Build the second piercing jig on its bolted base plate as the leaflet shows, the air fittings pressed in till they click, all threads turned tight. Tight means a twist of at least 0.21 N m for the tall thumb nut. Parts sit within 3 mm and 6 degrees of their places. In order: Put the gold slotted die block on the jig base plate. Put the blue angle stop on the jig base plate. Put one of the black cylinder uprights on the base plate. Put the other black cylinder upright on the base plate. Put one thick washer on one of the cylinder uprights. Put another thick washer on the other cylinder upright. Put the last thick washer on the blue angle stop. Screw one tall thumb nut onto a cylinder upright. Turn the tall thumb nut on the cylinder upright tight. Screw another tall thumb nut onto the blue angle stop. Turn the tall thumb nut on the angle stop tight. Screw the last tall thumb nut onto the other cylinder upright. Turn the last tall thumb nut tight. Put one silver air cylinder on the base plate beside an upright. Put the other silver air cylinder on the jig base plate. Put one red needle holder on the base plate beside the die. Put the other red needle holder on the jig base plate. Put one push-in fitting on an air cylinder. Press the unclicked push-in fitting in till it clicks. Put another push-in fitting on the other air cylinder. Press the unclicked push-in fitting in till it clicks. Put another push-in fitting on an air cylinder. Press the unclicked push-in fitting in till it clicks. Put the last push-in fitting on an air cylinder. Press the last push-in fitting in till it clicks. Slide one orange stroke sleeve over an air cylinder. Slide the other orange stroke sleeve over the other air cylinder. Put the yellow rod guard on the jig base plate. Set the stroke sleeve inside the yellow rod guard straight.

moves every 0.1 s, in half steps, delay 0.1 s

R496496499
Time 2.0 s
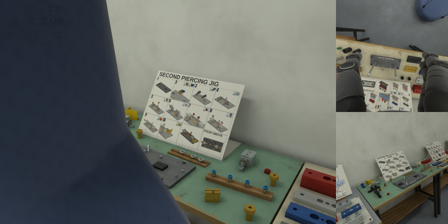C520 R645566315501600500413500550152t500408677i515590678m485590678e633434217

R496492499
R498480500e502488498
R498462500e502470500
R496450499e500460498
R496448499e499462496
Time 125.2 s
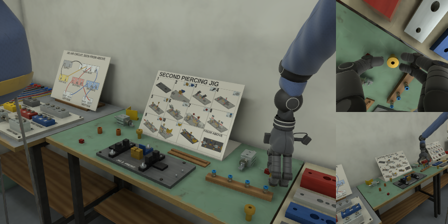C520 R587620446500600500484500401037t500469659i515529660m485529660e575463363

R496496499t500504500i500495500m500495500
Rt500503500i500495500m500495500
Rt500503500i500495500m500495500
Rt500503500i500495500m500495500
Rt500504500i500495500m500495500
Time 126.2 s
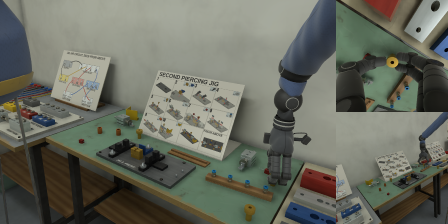C520 R587620446500600500484500401019t500477658i515518660m485518660e575463363

Rt500507498i500494498m500494498
hold
Ri500493497m500494497
Rt500507497m500494497
hold
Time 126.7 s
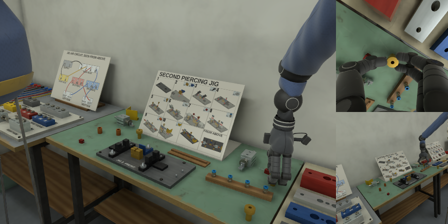C520 R587620446500600500484500401017t500478658i515517660m485517660e575463363

hold
hold
R498494498
hold
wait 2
R496472499
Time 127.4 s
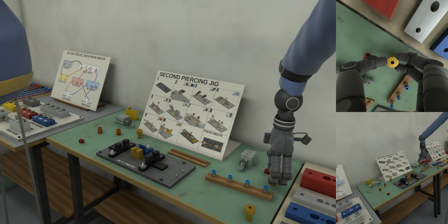C520 R587619446500600500484500401016t500478658i515517660m485517660e575463362

R494446499500496500500
R476428500500486500500
R453424503500474500500
R427446509498458500500
R406476511498444500500
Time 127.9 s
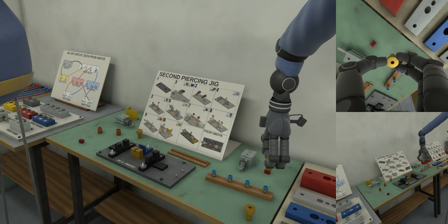C520 R580604447501600501499501400016t500478658i515517660m485517660e575460355

R397494515498438500500
R396498513500436500500
R396498511500438502500e504500535
R397496509500438502500
R398494513500438500500
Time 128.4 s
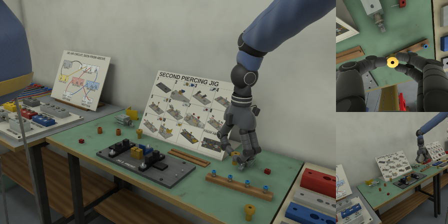C520 R552603451501600500556500417016t500478658i515517660m485517660e575460361

R396498511500438500500
R398498513500438502500
R398498511500440502500e498504563
R398496511500440500500
R398496513500438500500
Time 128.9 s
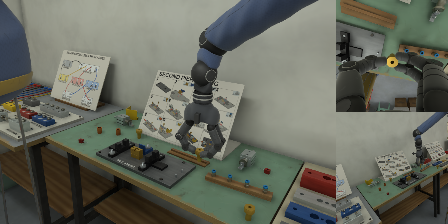C520 R523603455501600501593499463016t500478658i515517660m485517660e576462376

R396498511500438502500
R398496511500438502500
R398496511500438500500e486510587
R398496511500440500500e481512592
R406498511500444502500e478510585
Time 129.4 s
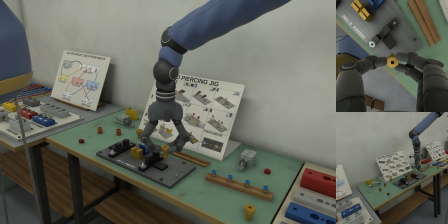C520 R495603459501600501597499523016t500478658i515517660m485517660e573465400

R419502509500452502500
R444514506500468502500
R469530500500484500500
R488522498502494500500
hold
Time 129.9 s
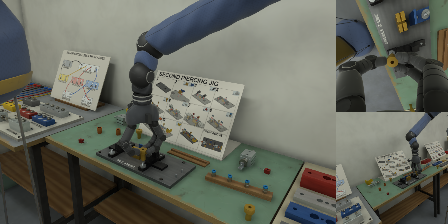C520 R479608461500600501585499553016t500478658i515517660m485517660e566470421

hold
hold
hold
hold
hold
hold
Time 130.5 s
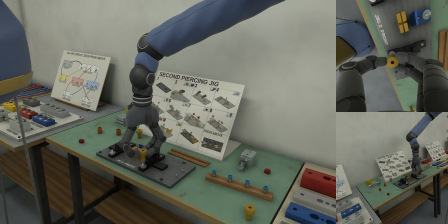C520 R479608461500600502585499553016t500478658i515517660m485517660e566471420

hold
R496498499
hold
R496498499
hold
R498498500
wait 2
R496498497
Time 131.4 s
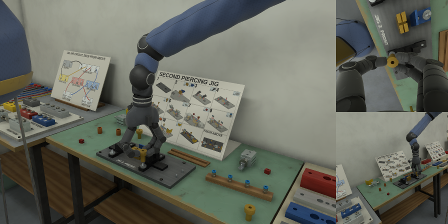C520 R479609461500600502585499553016t500478658i515517660m485517660e566471420

R496502497
R496506497498500498500
R498504498
R498502500
hold
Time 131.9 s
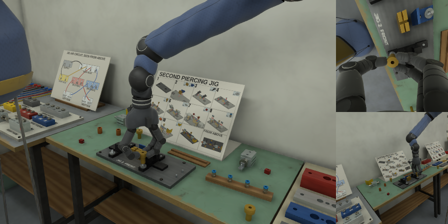C520 R479610461501600501585499553016t500478658i515517660m485517660e566472422

R496500497
R496502497
R498502500
R498502500
R496506499t500506497m500494497
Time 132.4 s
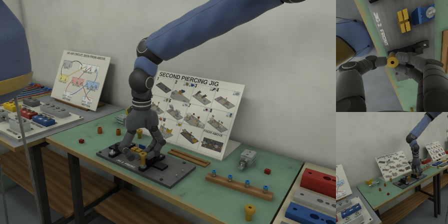C520 R479611461501600501585499553016t500478658i515517660m485517660e565473422

R496508499
R496494499
hold
hold
hold
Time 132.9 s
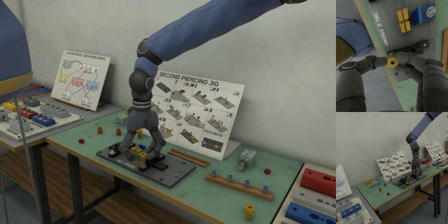C520 R479612461501600501585499553016t500478658i515517660m485517660e566473422

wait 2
R496496499500522500500
R494496499500548500500
R494496499500570500500
R494498501500586500500e501506494
R494498501500592500500
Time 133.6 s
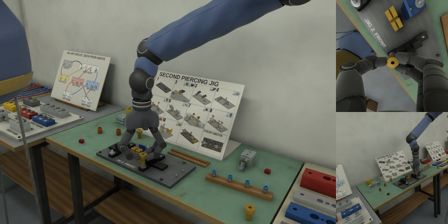C520 R479612461500600501597499523016t500478658i515517660m485517660e566475421

R494496501500592500500
R494496501500592500500e500508492
R494498501500592500500
R494498501500592500500t500505499i500492496m500493497
R494496501500592500500e501504492
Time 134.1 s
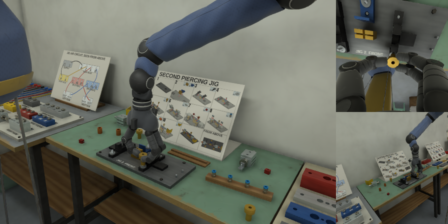C520 R479612461500600500580500440016t500479658i515518660m485518660e566477419

R494496501500592500500
R491498502500592498500
R493498503498594498500
R493498503498594500500e501506494
R493498503500592500500
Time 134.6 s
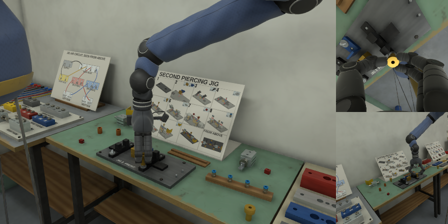C520 R479612461500600500503500400016t500479659i515518660m485517660e566479418

R493496503500592498500
R493496503500592498500e503506493
R493498503500592500500
R495498503500594500500
R495498503498594498500e503504496
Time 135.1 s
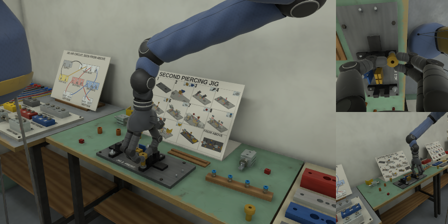C520 R480612461499600500419500441015t500478659i515517659m485515659e567481414

R495496503498592498500
R495496503500592500500m500497498
R498498502500592500500e502504488
R498498502500592500500
R496498501500594500500
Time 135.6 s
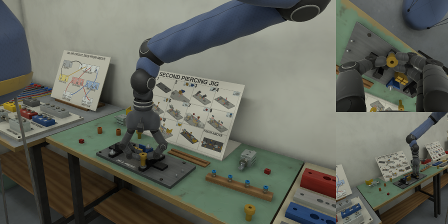C520 R480612461500600500401500517016t500477659i515516659m485514659e567482414

R496498501498594500500e501506492
R496498501498592500500
R496498499500592498500
R496498499500592498500e502504490
R496498499500592500500
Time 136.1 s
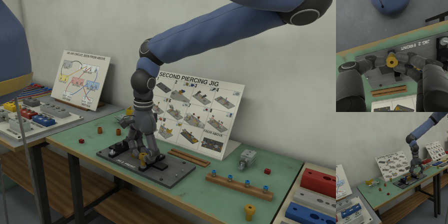C520 R480612461500600500451500587016t500477659i515516659m485514659e567485412

R494498499500592500500t500508496i500494497m500498499
R494498499500592498500e501508492
R494498499500582498500
R494496499500566500500
R494496499500538500500
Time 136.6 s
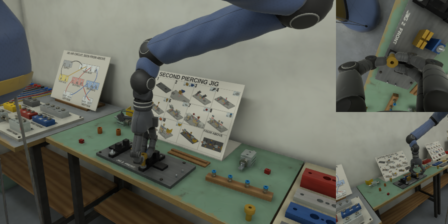C520 R480612461500600500534500594016t500478659i515516659m485515659e566486411

hold
hold
R498496500
hold
hold
hold
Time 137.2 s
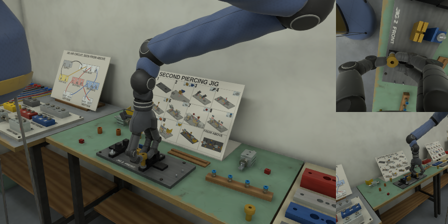C520 R480612460500600500549500587016t500478659i515517659m485515659e567487410

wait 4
Rt500507497m500497500
R496498499t500503499i500497499m500499500
R494498501500496500500t500499500i500500501m500500499
R494498501500486500500t500498500i500501500m500502500
R494498501500474500500t500497500i500503500m500503500
R496498499500448500500t500497500i500504500m500504500
R496498499500422500500t500496500i500506500m500507500e502492500
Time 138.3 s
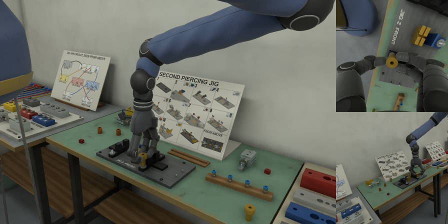C520 R480612461500600500534500594022t500475659i515519660m485518660e567487410

R498498500500412500500t500498500
R498496500500412500500t500501500
R498496498500412500500
R498498498500410500500i500501500e502490500
R498498500500412500500
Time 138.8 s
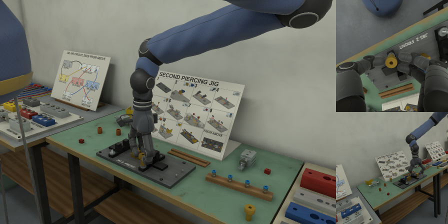C520 R479612461500600500444500583028t500474659i515524660m485525660e566485412

R498496502502412500500
R498496500502412500500e503490496
R498498500500412500500
R498498500500410500500t500500499
R498498500500410500500e502492500
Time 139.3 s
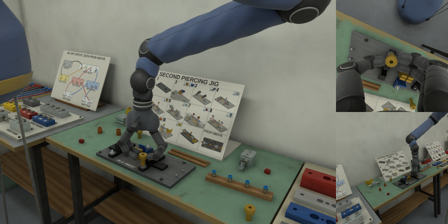C520 R479612461500600500402500520029t500474659i515525660m485525660e566484413

R498496500500412500500
R496496499500412500500
R496496499500412500500e502492500
R498498500500412500500
R498498500500412500500
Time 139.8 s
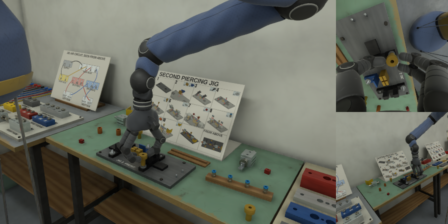C520 R479612461500600500421500439029t500474658i515525660m485525660e566482415

R496498499502412500500e502490498
R496496499502412500500
R496496499500410500500
R496498499500410500500
R496496499500412500500e502490502
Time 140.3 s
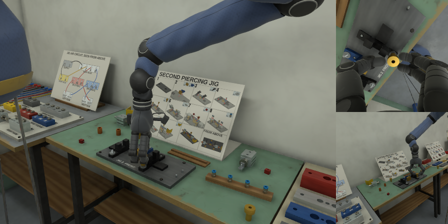C520 R479612462500600500496500400029t500474658i515525660m485525660e566480417

R496496497500412500500
R496496499500412500500
R496498497500412500500e504490499
R496498497500412500500
R496496497500412500500
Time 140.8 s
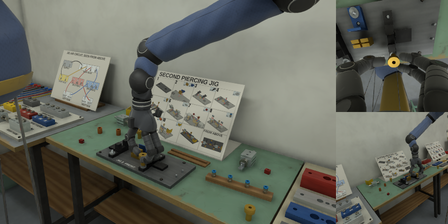C520 R479612461500600500573500432029t500474658i515525660m485525660e566478419

R498496498500412500500e502490498
R498498498500412502500
R498498500500410502500
R498498498500410500500e502490500
R496496497502414500500
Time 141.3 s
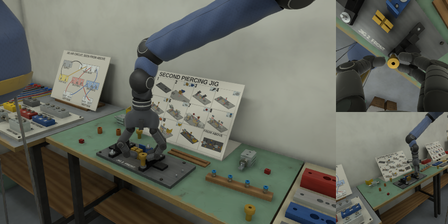C520 R479612461500600500599500512029t500474658i515525660m485525660e566476420

R496496497500424500500
R498496498500438500500
R498496498500464500500
R498498498
hold
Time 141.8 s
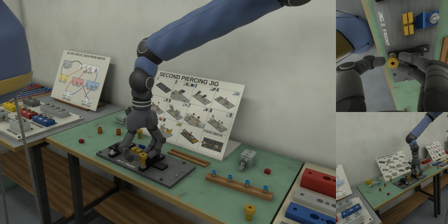C520 R479612461500600500578500562029t500474658i515525660m485525660e566475421

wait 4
R498496498
hold
hold
hold
Rt500505500i500495500m500496500
R498496500500502500500
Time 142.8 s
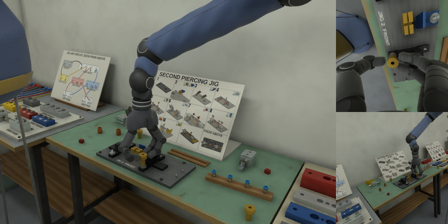C520 R479611461500600500579500562029t500474658i515525660m485525660e566475421

R498496500500506500500i500495500m500496500e503494496
R498498500500510500500t500498500i500495500m500496500
R496498499500528500500i500495500m500499500
R496498499500548500500i500495500m500501500
R496498497500566500500i500495500
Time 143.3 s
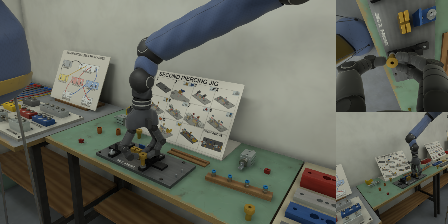C520 R479611461500600500586500552021t500476658i515517660m485521660e566474421

R496498497500580498500t500503499i500499499m500498499e501506492
R496498497500586498500t500506498i500497498m500495498
R496498497500588500500t500509497i500495497m500492497
R496496497500588500500t500508497i500494497m500492497e503508486
R496496497500586498500i500493497m500491497
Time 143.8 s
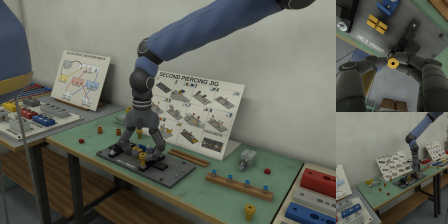C520 R479612462500600500598500479016t500479657i515515660m485521660e566477419

R494496497500586498500e504506491
R494496497500588500500t500506497
R494496497500588500500e502504488
R493496497500588498500
R492498499500586498500
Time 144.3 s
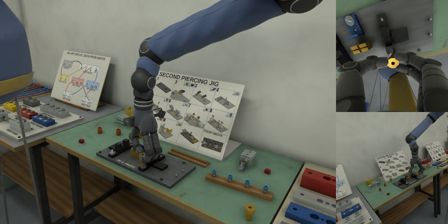C520 R480611462500600500549500413015t500480657i515515660m485520660e566478417

R492496499500586500500e502506490
R492496499500588500500e501504492
R492496500500588498500e501506494
R492496500500586498500e499508494
R490496500500586498500e501508494
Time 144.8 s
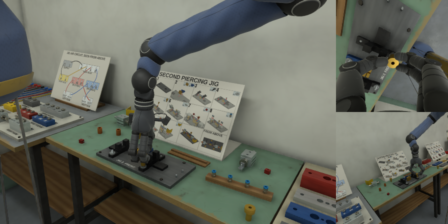C520 R480612461500600500468500405015t500480657i515514660m485520660e567480415

R491496502500588498500e501508494
R491496502500588498500e501506494
R491496504500586498500e501506496
R493496505500586500500e499506494
R493496505500588500500
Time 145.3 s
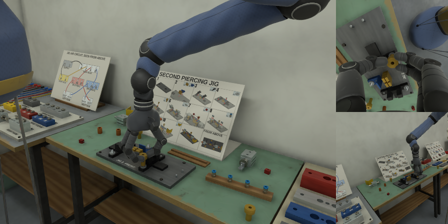C520 R480612460500600500408500461015t500479658i515514660m485519660e567482414

R493496505500588498500
R495496505500588498500e501504496
R495496505500588500500
R495496505500586500500
R497496506500586500500
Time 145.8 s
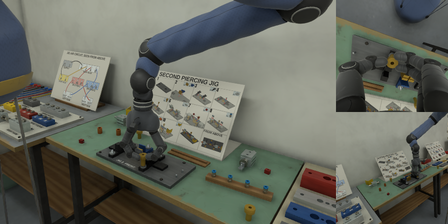C520 R480612460500600500410500543015t500478658i515513660m485519660e567484412

R497496506500588500500e501500494
R497496504498588498500
R497496504498586500500
R497496504500586500500
R498496502500588498500e501502494
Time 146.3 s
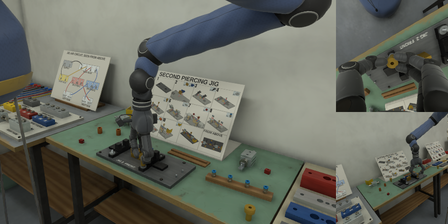C520 R479612460500600500472500596015t500478658i515513660m485519660e566486412

R498496502500586498500
R498496502500576500500
R498496500500562500500
R498496500500534500500
R498496500500510500500
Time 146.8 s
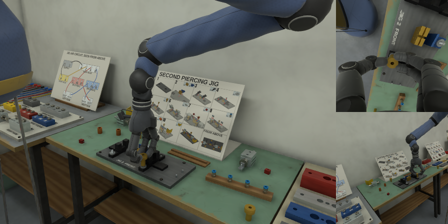C520 R479612461500600500545500589015t500479658i515513660m485519660e566488411

Rt500507497i500496498m500495498
Rt500508496i500496497
Rt500506497i500496498
Rt500502499i500499499m500498499
R498496498500496500500t500499500i500501500m500501500
R498496498500486500500t500498500i500502500m500502500e505490495
R498496498500474500500t500497500i500503500m500503500
